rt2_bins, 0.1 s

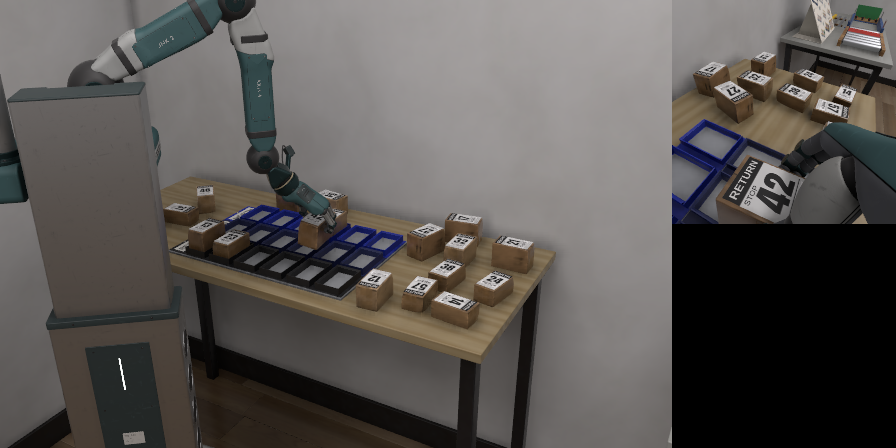R 153 -462 139, 52 -13 -85, -57 -79 -22, 50, tips 16 11 124, 21 76 126, 4 77 126. Base. Camera -1471 -329 851, 91 -10 -40, -12 -99 -3

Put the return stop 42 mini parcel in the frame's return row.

0 121 132 118 129 128 125 161 128 128 128 128 128 128 128 128 128 128 128 128
